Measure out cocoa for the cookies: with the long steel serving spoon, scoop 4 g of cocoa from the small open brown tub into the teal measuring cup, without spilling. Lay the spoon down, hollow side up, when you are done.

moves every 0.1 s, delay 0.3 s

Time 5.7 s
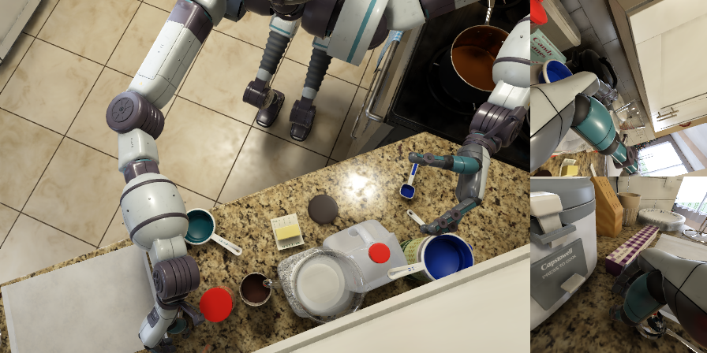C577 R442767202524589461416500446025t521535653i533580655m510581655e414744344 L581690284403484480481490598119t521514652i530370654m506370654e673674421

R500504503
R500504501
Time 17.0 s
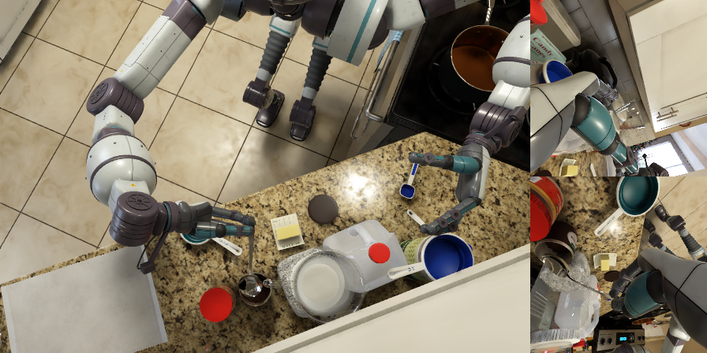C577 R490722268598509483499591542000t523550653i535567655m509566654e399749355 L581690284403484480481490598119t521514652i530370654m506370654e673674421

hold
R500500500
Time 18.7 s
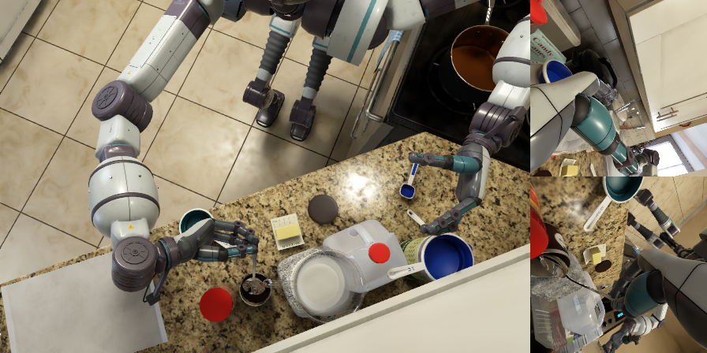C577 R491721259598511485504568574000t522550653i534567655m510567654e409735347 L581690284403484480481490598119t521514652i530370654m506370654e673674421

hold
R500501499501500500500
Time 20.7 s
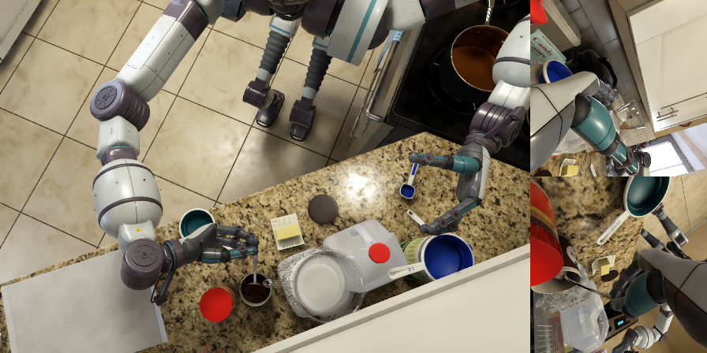C577 R491735258599508488502574567000t522550653i534567654m510567654e404740350 L581690284403484480481490598119t521514652i530370654m506370654e673674421

R500505512486500500500
R499505512485500499500
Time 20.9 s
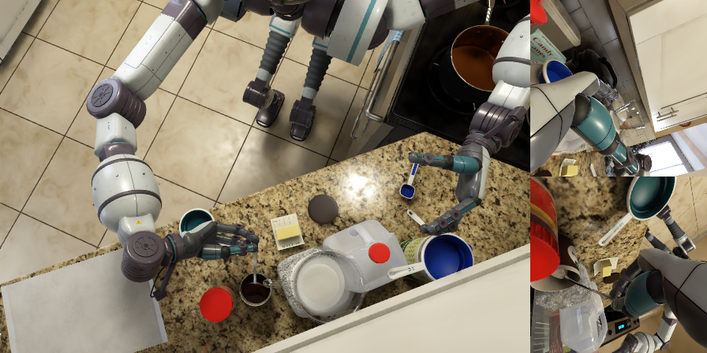C577 R491735260599507487502579561000t522550653i534567655m510567654e401742352 L581690284403484480481490598119t521514652i530370654m506370654e673674421

R499507511484500499500
R499508510484500499500
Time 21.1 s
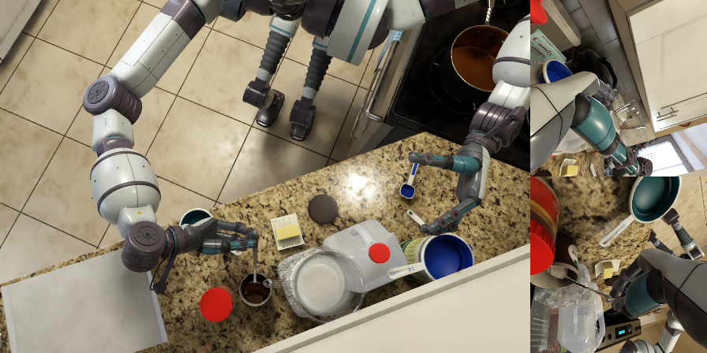C577 R491737263599506486502585553000t522550653i534567655m510567654e398744355 L581690284403484480481490598119t521514652i530370654m506370654e673674421

R500508510483500500500
R500509509482500500500
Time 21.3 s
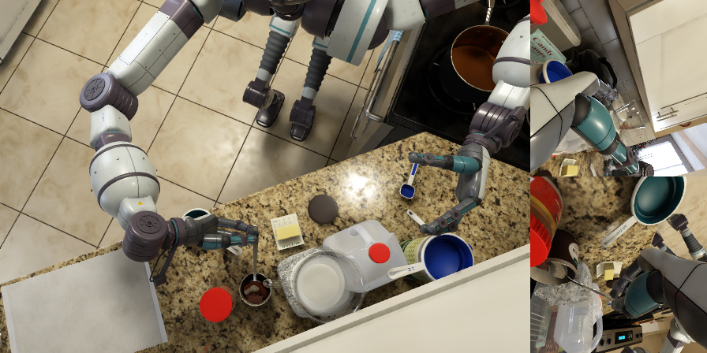C577 R491737265599505486502590544000t522550653i534567655m510567654e394747359 L581690284403484480481490598119t521514652i530370654m506370654e673674421

R499509507482500499500
R500510505482500499500
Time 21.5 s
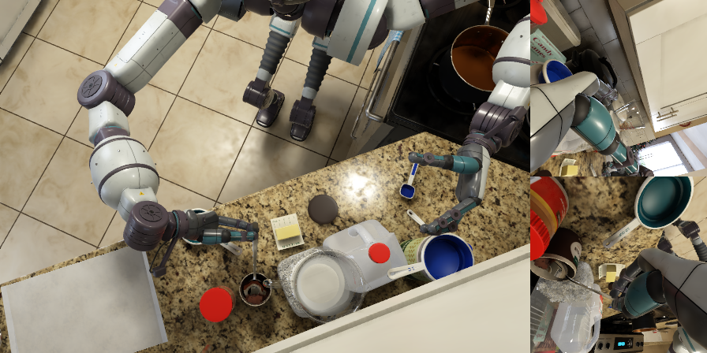C577 R491739267599503485502594533000t522550653i534567655m510567654e391750362 L581690284403484480481490598119t521514652i530370654m506370654e673674421

R499510504482501499500e488515517
R500509503483501499500
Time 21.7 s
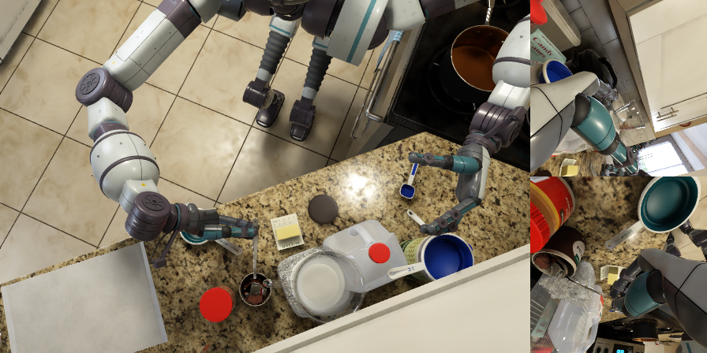C577 R491741269599501485502598521000t522550653i534567655m510567654e388753366 L581690284403484480481490598119t521514652i530370654m506370654e673674421

R499508502485500500500
R500505500489500500500
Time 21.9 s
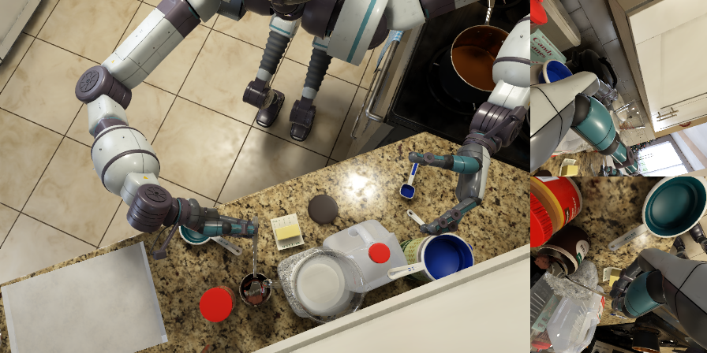C577 R491743270599499486503600509000t522550653i534567655m510567654e386757369 L581690284403484480481490598119t521514652i530370654m506370654e673674421

R500503499492500500500
hold
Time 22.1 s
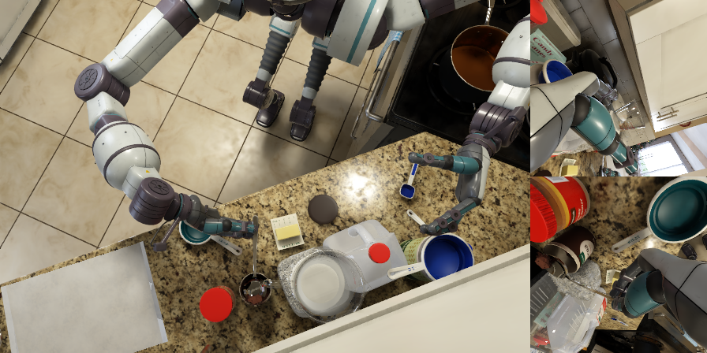C577 R491745270599497485503600497000t522550653i534567655m510567654e383760372 L581690284403484480481490598119t521514652i530370654m506370654e673674421

R500501500t501522491i497485493
hold
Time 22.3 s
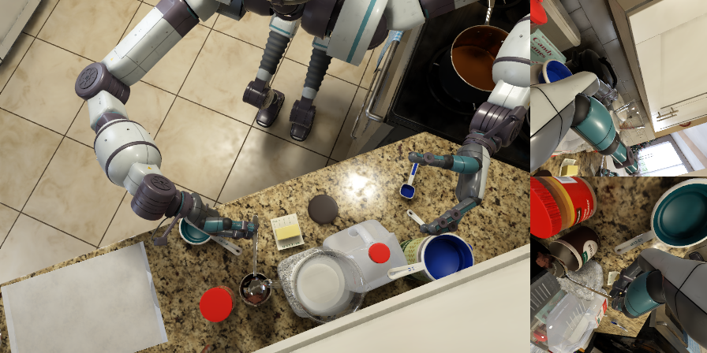C577 R491746271599496486502599488000t522550653i534567655m510567654e383762374 L581690284403484480481490598119t521514652i530370654m506370654e673674421

hold
hold
